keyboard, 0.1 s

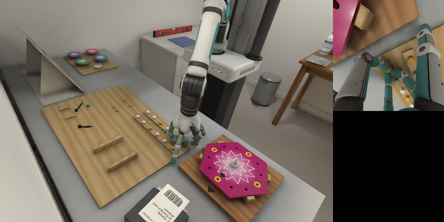R 111 559 547, 0 100 0, -76 0 65, 9, tips 0 -13 132, 98 -32 141, 8 10 132, -8 10 132, -98 -32 140. Base. Camera 1378, 5 60 80, 100 -8 0

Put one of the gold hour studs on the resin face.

> d1 r8 s1 x9 index -2 1 0 little 2 1 1
